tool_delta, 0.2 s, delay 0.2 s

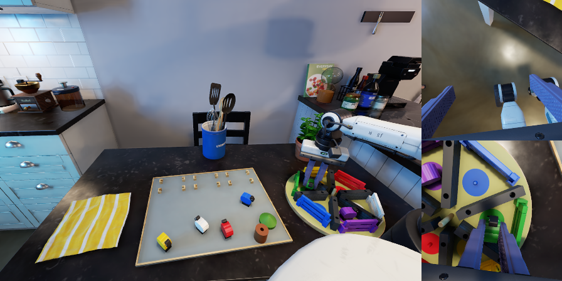R 374 469 470, 0 100 0, -88 0 47, 21. L -362 326 22, 0 100 0, 74 0 67, 128. Base. Head -42 31. Camera 526, 0 51 86, 100 0 0

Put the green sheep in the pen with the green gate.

R500500514500500500479 B500500500
